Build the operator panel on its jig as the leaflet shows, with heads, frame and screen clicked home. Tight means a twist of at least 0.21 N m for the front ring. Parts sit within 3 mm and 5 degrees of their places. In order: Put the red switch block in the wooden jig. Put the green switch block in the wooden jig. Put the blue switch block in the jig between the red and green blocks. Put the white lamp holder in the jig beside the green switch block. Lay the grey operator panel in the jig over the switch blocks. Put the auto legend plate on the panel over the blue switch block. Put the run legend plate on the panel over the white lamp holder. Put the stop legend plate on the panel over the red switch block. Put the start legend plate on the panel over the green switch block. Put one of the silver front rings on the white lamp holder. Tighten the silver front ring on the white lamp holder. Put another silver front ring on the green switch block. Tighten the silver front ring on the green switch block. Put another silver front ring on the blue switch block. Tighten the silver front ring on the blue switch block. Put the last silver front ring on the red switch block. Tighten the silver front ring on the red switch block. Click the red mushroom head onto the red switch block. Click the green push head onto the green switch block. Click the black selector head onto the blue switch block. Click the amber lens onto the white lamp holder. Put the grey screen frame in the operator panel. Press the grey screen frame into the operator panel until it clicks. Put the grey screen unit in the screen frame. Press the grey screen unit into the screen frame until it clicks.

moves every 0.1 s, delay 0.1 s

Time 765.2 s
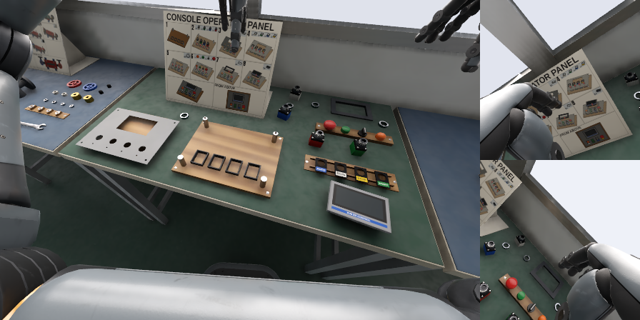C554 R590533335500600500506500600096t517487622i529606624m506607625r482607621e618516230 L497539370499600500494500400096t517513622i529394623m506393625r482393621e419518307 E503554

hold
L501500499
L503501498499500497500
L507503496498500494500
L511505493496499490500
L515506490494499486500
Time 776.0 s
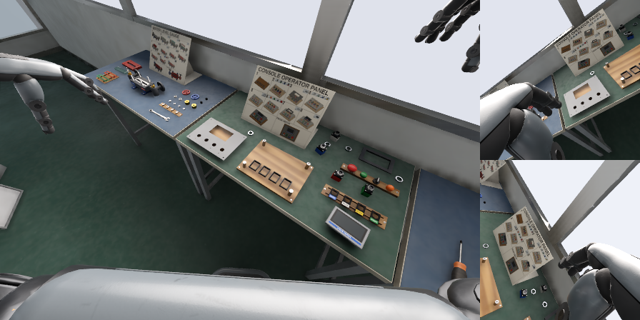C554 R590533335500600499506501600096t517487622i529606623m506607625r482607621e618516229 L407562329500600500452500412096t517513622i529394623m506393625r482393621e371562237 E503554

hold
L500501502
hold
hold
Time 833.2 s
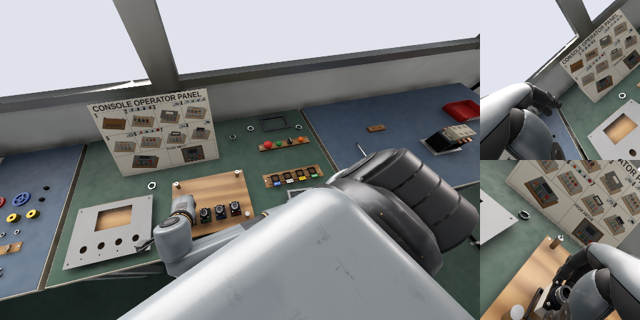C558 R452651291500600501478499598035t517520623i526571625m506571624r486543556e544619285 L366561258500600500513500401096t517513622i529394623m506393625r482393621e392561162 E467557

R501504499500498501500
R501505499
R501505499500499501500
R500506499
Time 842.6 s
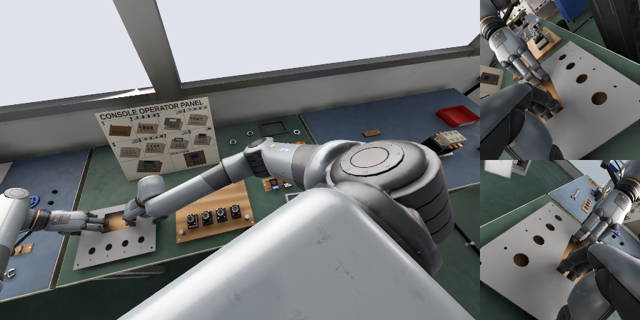C558 R407671292500600500403500477071t517504623i528592625m506592625r487540566e515598315 L359673284500600501402500478070t517495624i528409625m506409625r487460567e390590224 E467557

Rt501530497i499482500m500484498r500500497 Lt500482500i499510501m500511499r500500497
Rt502533496i499482500m500483498r500500497 Lt501470496i499517500m500516498
Rt503534494i498478498m500487498r500500497 Lt502469495i499517499m500513498r500500497
Rt503531493i498476497m500489498r500500497 L502499501500500500500t503468493i498521498m500512498r500500497
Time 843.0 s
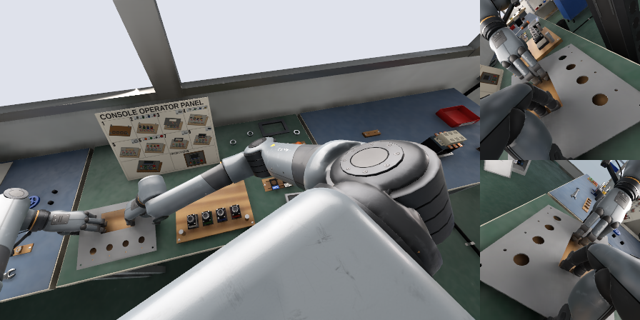C558 R407672292500600500403500477056t516512624i527589625m506581623r487540564e515598315 L359673284500600500402500478060t517490624i527411625m506416624r487460565e390590224 E467557

Rr500500497 Li498521498r500500497
Ri498480499m500493499r500500497 Lr500500497
Rt503531494 Lm500507499r500500497
Rr500501498
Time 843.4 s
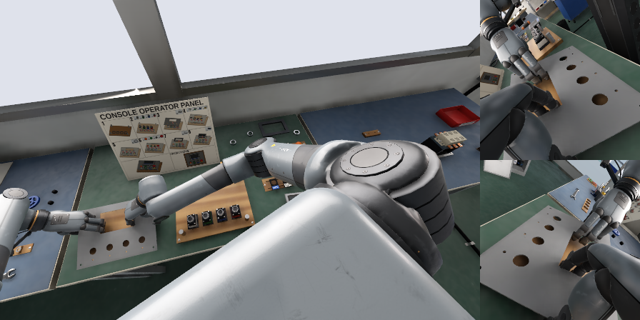C558 R407672292500600500403500477051t517513623i527585624m506576623r487540560e515598315 L359673284500600500402501478050t517486623i527414624m506424623r487460561e390590224 E467557

R499498499 Lr500499498
R499495499498499499500 L501497500498500500500
R499491499496500499500r500501499 L501493501496500500500
R499489500495500499500 L501491501495501500500r500499499
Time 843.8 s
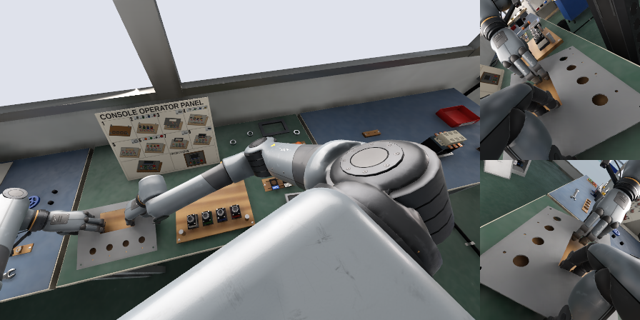C558 R407671292500600499403500477052t517513623i527586624m506576623r487541558e515598315 L359672283501600499403501478050t517486623i527414624m506424623r487459558e390590224 E467557

R500488499494500498500 L501490501494501499500
R501484499492500498500 L503487501492500499500
R502481501490500498500 L505483502489501498500
R507477502487500497500 L510480503487501498500
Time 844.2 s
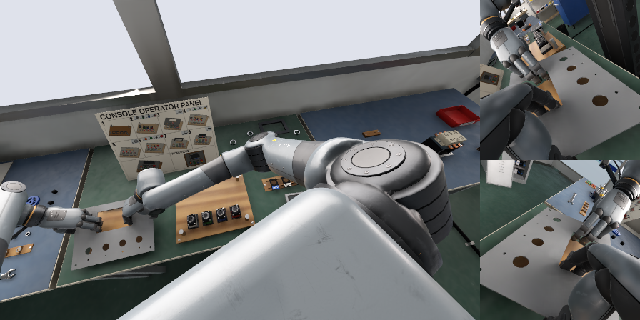C558 R408666292502599489403500478052t516513623i527586624m506576623r487542557e516595318 L360668283503600491402501478050t517486623i527414624m506424623r487458557e389588227 E467557

R515476504486500497500 L517480505485501498500
R526481507490500498500 L528485508489501498500
R535486510495500499500e533492517 L538489511495501499500
R543492511e540492516 L545495512e501512480
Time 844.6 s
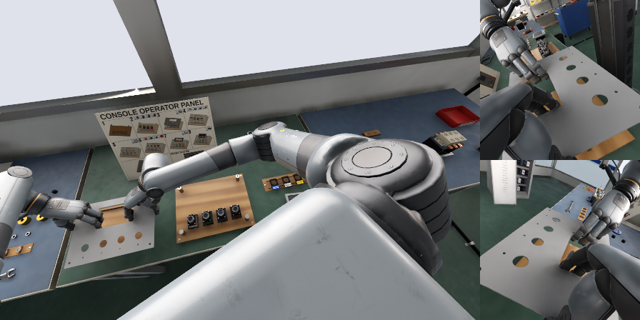C558 R413659293505596474402500478051t516513623i527586624m506576623r487542557e522592324 L365661284506596474402501479050t517486623i527414624m506424623r487458557e390587231 E467557

R547496511e544492512 L549498513499501501500
R548498512 L550500513
R548498514 L550501514
R548498514 L550502514
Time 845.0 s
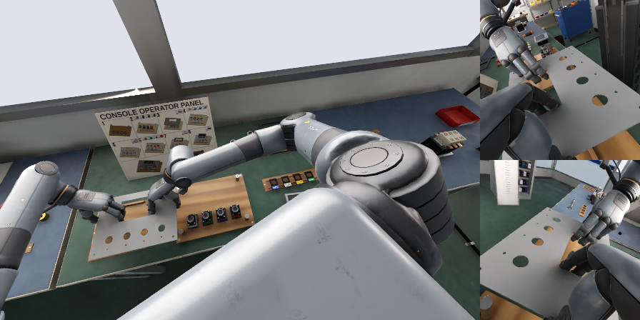C558 R434657299506596472402500478051t516513623i527586624m506576623r487542557e541588329 L386658290507596472402500479050t517486623i527414624m506424623r487458557e391592224 E467557

R548497513 L549501514
R547497513t505531494r500501499 L549500514
R547498513 L549501513
R548498513 L549501513
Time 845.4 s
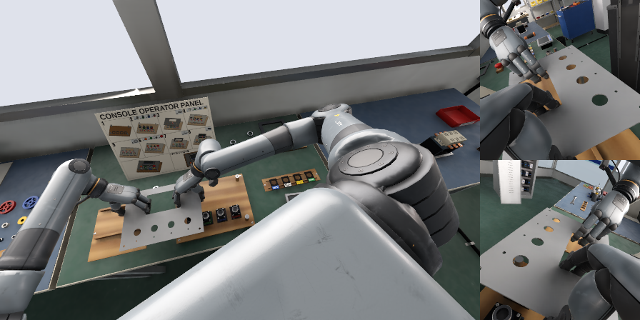C558 R455657305506596472402500479051t517513623i527586624m506576623r486542557e561582330 L407659296507596472402501479050t517486623i527414624m506424623r487458557e395597223 E467557

R548498513 L549501514
R548498514 L549501514
R547498513 L548501514
R543500512e524474493 L544503513
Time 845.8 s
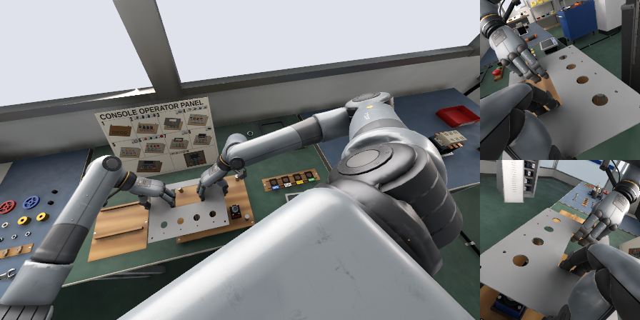C558 R476657311506596472402500478051t518514623i527586624m506576623r486543556e577571327 L429659302507596472402501479050t517486623i527414624m506424623r487458557e401602227 E467557

R537503510e517479494 L537506511
R524508506 L524511507
R512511503t502530494 L513513503
R504507501 L505509501
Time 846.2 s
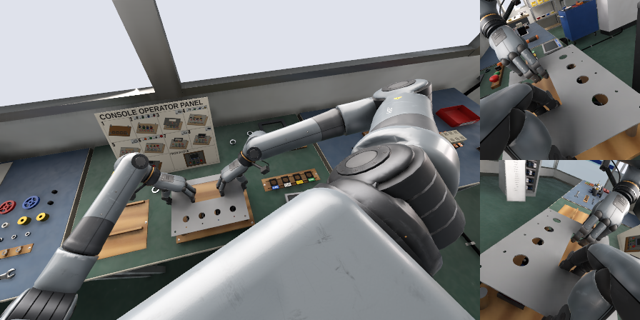C558 R492659315506596471402500478051t518514623i527586624m506576623r486543556e585563324 L444661307507596472402501479050t516486623i527414624m506424623r487458557e407605232 E467557

hold
hold
Lt504470495r500499499
R500499500
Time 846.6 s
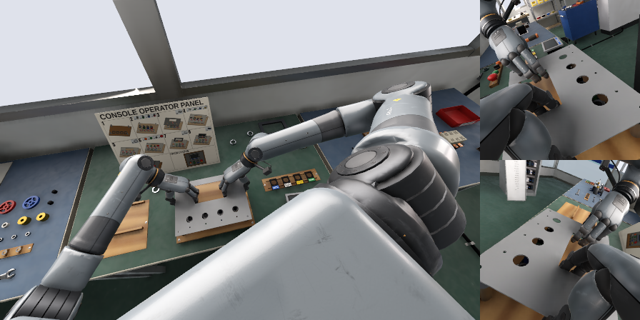C558 R494661315506596471402500478051t518514623i527586624m506576623r486543556e585564323 L446663307508596472402502479050t516486623i527414624m506424623r487458557e408605232 E467557

R499501502500499501500 L499501501499500503500
R498503503500499502500 L499501502499500504500
R498504503500499503500 L499501503500500504500
R499504503500499503500 L499501502500499504500
